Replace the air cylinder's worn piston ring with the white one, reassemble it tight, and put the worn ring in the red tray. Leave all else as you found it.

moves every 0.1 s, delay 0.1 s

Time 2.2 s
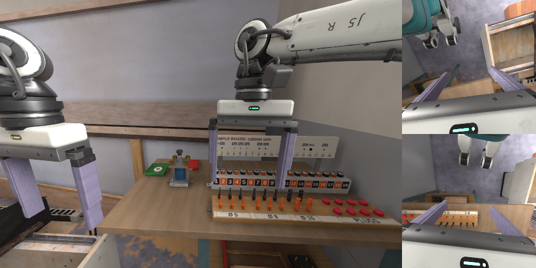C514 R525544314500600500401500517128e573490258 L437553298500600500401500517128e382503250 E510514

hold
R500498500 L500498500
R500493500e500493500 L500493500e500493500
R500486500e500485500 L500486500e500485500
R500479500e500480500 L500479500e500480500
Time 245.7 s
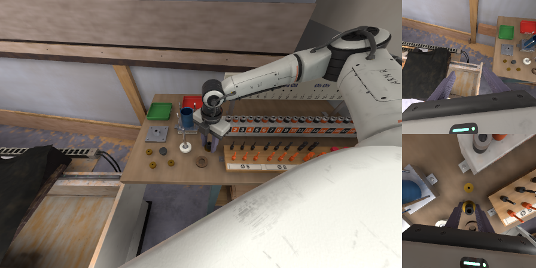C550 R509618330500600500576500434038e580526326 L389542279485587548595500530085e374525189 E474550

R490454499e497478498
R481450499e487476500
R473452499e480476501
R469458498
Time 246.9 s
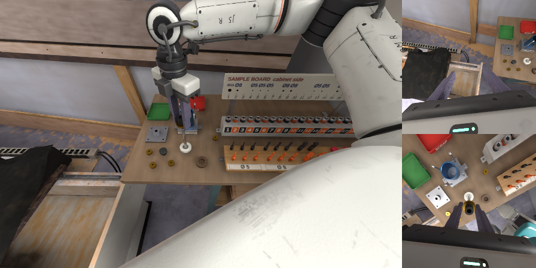C550 R484583328500600500576500435038e559510326 L389542279485587548595500530085e374525189 E474550

hold
hold
hold
hold
R500503500
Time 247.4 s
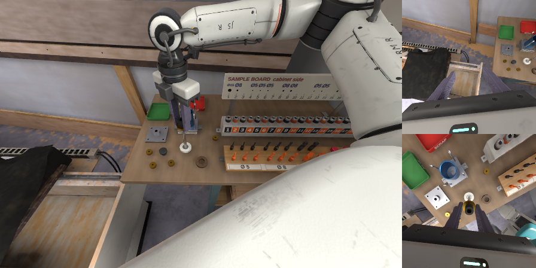C550 R484584328500600500576500435038e559510326 L389542279485587548595500530085e374525189 E474550

R500507500
R500509500
R500509500
hold
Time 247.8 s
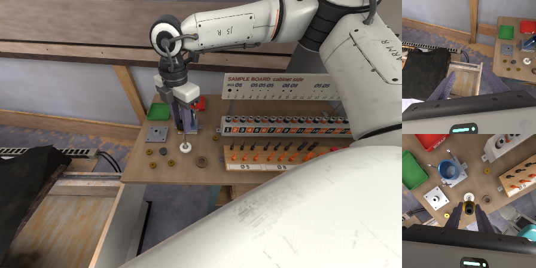C550 R484587328500600500576500434038e559512326 L389542279485587548595500530085e374525189 E474550

hold
hold
R500505500
R500510500
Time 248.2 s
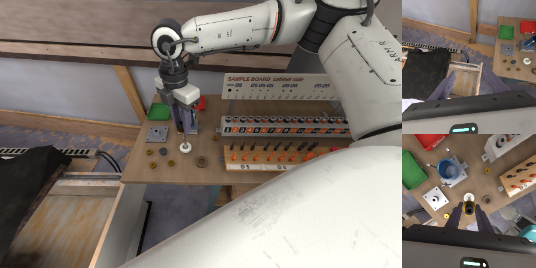C550 R484589328500600500576500434038e559512326 L389542279485587548595500530085e374525189 E474550

R500511500
R500511500
R500518500
R500525500
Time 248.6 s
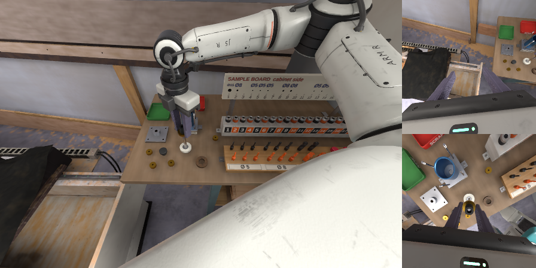C550 R484595328500600500576500435038e558515327 L389542279485587548595500530085e374525189 E474550

R500529500
R500529500
R500529500
R500526500e497511502
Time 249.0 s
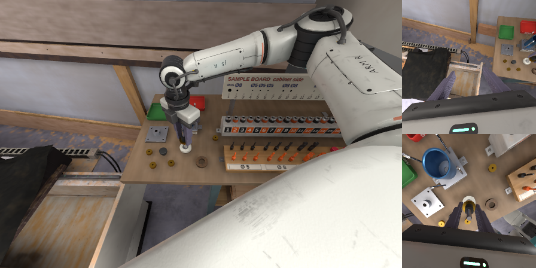C550 R484608328500600500576500435038e557521328 L389542279485587548595500530085e374525189 E474550

R500519500e497506501
R500513500e497503500
R500508500e499503500 Le500499499
R500506500
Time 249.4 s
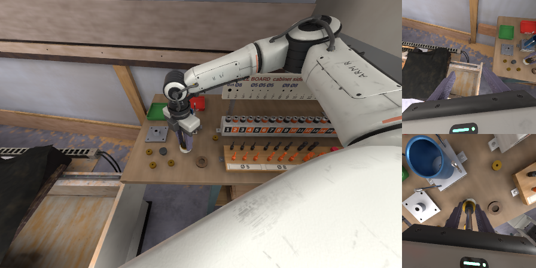C550 R484614328500600500576500434038e556524329 L389542279485587548595500530085e374524189 E474550

hold
hold
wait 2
R500501500500500500514
hold
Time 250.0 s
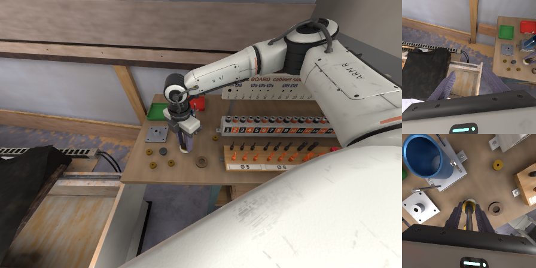C550 R484615328500600500576500434038e556524329 L389543279485587548595500530085e374524189 E474550

hold
hold
hold
hold
R500490500
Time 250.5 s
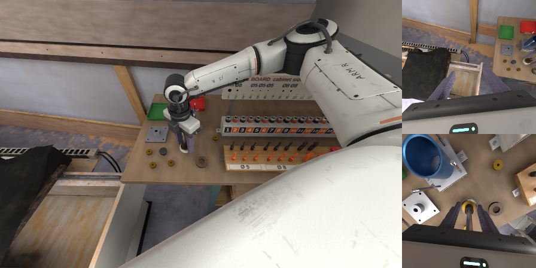C550 R484616328500600500576500434052e556524329 L389543279485587548595500530085e374524189 E474550

R500481500
R500479500
R499481500
R500488500
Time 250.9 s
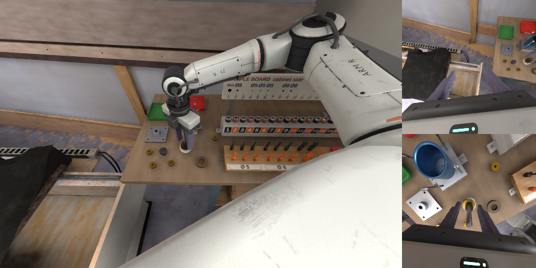C550 R484608328500600500576500435052e557521328 L389543279485587548595500530085e374524189 E474550

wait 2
R500501500500500500465
hold
R500500500
hold
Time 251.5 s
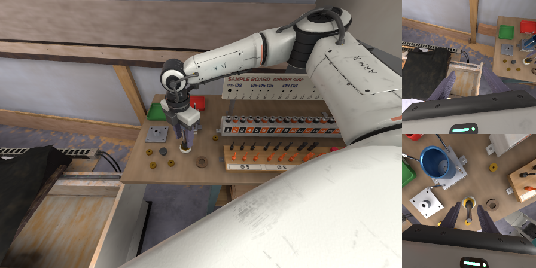C550 R484606328500600500576500435052e557520328 L389543279485587548595500530085e374524189 E474550

hold
hold
hold
hold
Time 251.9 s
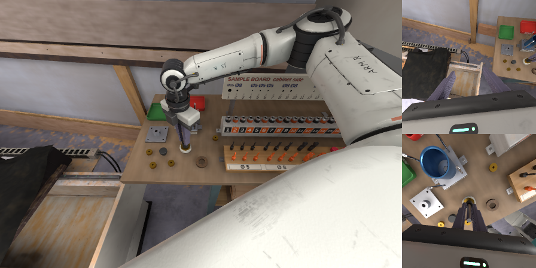C550 R484606328500600500576500435017e557520328 L389543279485587548595500530085e374524189 E474550

R500501500
R500503500
R500505500500501500483
hold
hold
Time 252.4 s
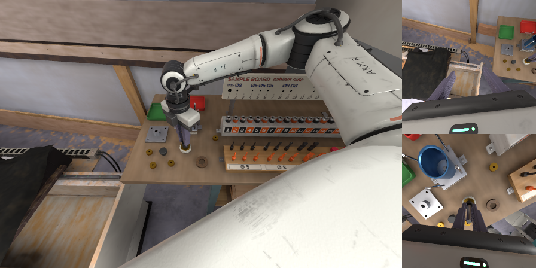C550 R484607328500600500575500434011e557521328 L389542279485587548595500530085e374524189 E474550

hold
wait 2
R500497501
R500490501
R500477500
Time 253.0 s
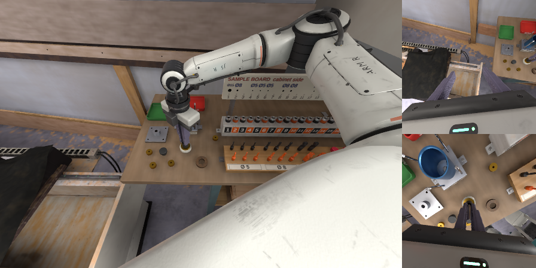C550 R484606328500600500575500434011e557520328 L389543279485587548595500530085e374524188 E474550

R500468499
R499463500
R500463500
R500462500
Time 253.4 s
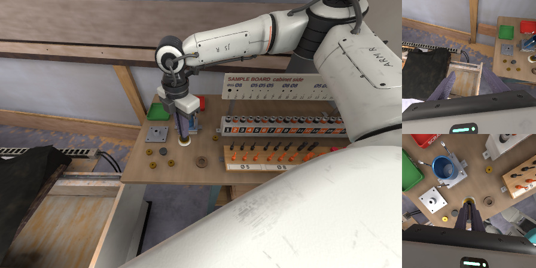C550 R484591328500600500575500434011e559514327 L389543279485587548595500530085e374524188 E474550

R500463501
R500464506
R500467514
R500474525e499490496
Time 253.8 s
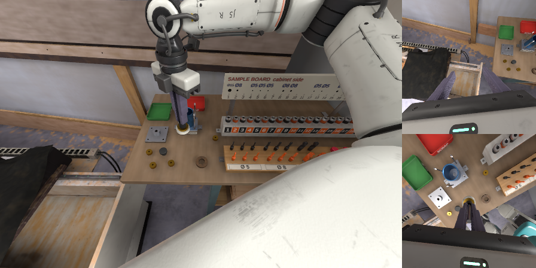C550 R484575331500600500575500434011e559508325 L389543279485587548595500530085e374524189 E474550

R500482534
R501489540
R501494541
R502497540
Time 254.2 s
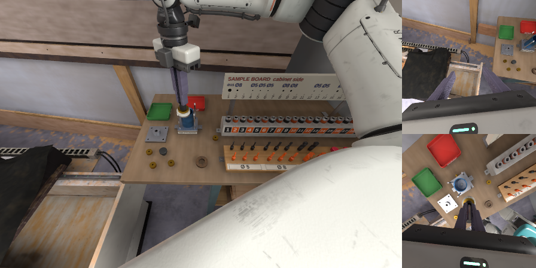C550 R484570347500600499575499434011e556507325 L389542279485587548595500530085e374524189 E474550

R501498537
R501506527
R500516517
R500519508
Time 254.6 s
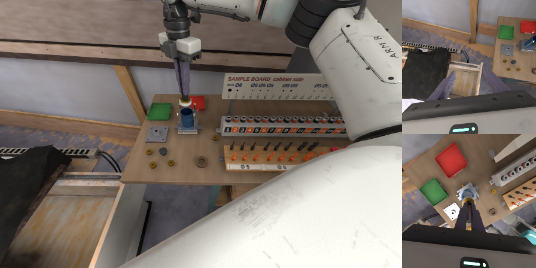C550 R485573360500600500575500434011e552510325 L389542279485587548595500530085e374524189 E474550

R500517502
R500510500
hold
hold
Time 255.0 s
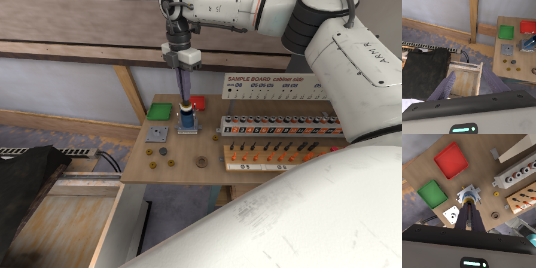C550 R485578360500600500575500434011e552513326 L389542279485587548595500530085e374524189 E474550

hold
R499502500
R499506500499499500500
R500509499
R500510499
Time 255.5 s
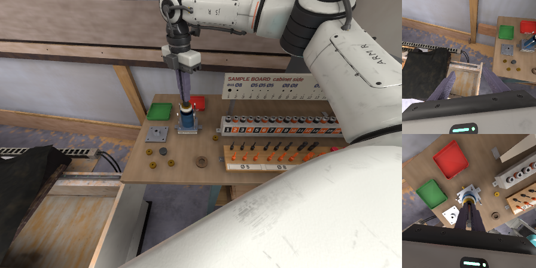C550 R485580360500600499576499435011e552514326 L389542279485587548595500530085e374524189 E474550

R500508500
R500505500
R500502500
hold
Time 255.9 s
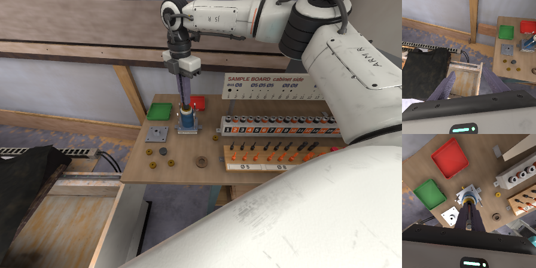C550 R485583360500600499576499435011e552515327 L389542279485587548595500530085e374524189 E474550

hold
R500503500
R500507500
R500510500
R500513500
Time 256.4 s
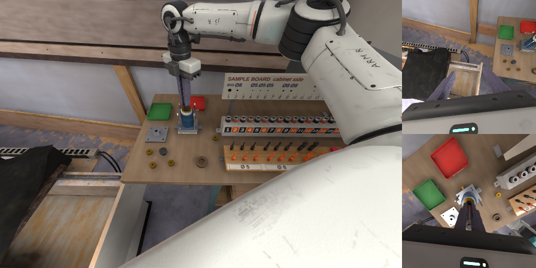C550 R484584360500600499576500435011e552516327 L389542279485587548595500530085e374524189 E474550

R500518500
R500522500
R500526500
R500527500
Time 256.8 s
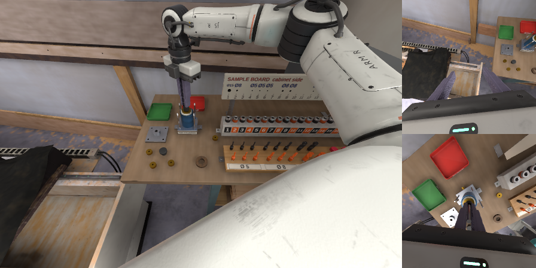C550 R484587361500600500575500434011e552518328 L389542279485586548595500530085e374525189 E474550

R500526500
R500526500
R500527500
R500527500
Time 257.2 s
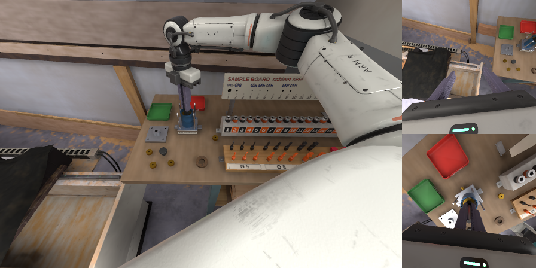C550 R484593361500600500575500434011e552520329 L389542279485586548595500530085e374525189 E474550

R500526500
R500526500
R500526500
R500526500
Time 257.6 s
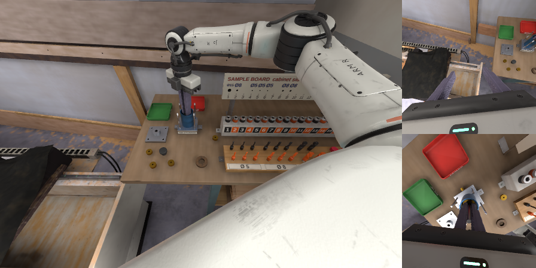C550 R484598361500600500575500434011e551523329 L389542279485586548595500530085e374525189 E474550

R500526500
R500529500
R500530500
hold
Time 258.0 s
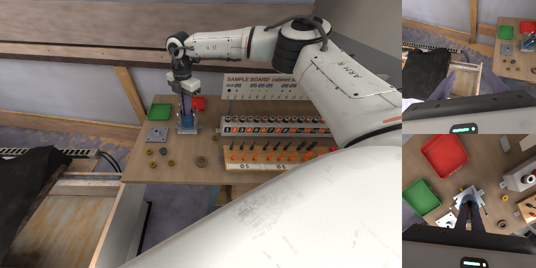C550 R484600361500600500575500434011e551524330 L389542279485586548595500530085e373525190 E474550

hold
hold
R500531500500500500510
R500531500500500500505
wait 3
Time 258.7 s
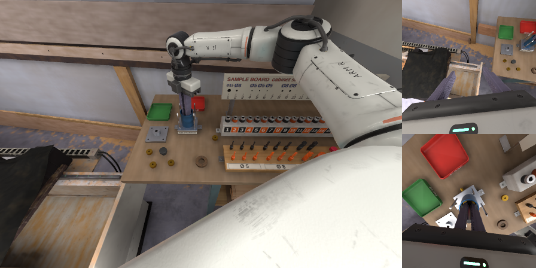C550 R484600362500600500575501434016e551524330 L389542279485586548595500530085e373525190 E474550

R502531498
hold
hold
R502524498
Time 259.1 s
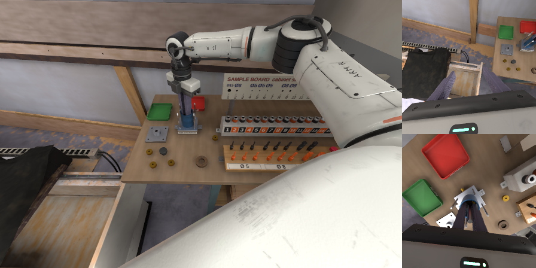C550 R484600362500600501575501434017e551524330 L389542279485586548595500530085e373525190 E474550

R502515498
R502499498e503496500
R502481498e504486498
R501462500
